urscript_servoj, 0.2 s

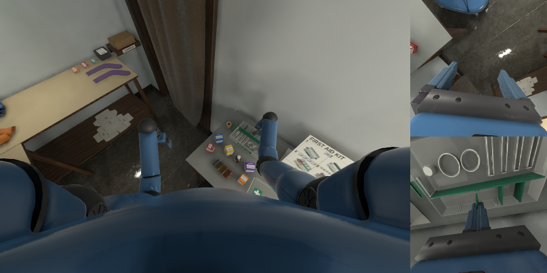R joints 20 22 63 -4 -76 26, 559 -408 86, 12 -12 -99, 72 70 0, 2. L joints 5 0 112 0 -110 -5, 435 246 196, 4 1 -100, 0 100 1, 94. Torso joints 831. Base. Camera 95 -2 938, 47 -1 -88, -3 -100 0
servoj([0.3499, 0.3791, 1.0989, -0.0781, -1.3235, 0.4621]) # right
rq_move(250) # right
servoj([0.0844, 0.0074, 1.9518, -0.0043, -1.9208, -0.0859]) # left
rq_move(0) # left
set_torso([0.831])
set_base([0.000, 0.000, 0.0000])

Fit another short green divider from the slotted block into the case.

servoj([0.3498, 0.3824, 1.0796, -0.0785, -1.3064, 0.4635]) # right
rq_move(255) # right
set_base([0.000, 0.000, 0.0001])
